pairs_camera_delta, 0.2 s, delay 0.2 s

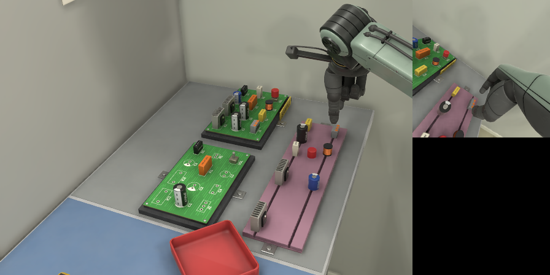R 295 -64 990, 7 83 56, 44 -53 73, 23, tips 19 27 149, 19 86 150, 8 52 90, -14 48 79. Base. Camera 603, -7 -83 -56

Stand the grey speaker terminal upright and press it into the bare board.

position x=+2 y=+14 z=+11 rotation rx=+0.3 ry=-0.9 rz=-0.4 grip=+1 thumb thumb_x=+0 thumb_y=+0 thumb_z=+0 index index_x=+0 index_y=+0 index_z=+0 middle middle_x=+0 middle_y=+0 middle_z=+0 ring ring_x=+0 ring_y=+0 ring_z=+0 | base forward=+0 left=+0 turn_left=+0.0
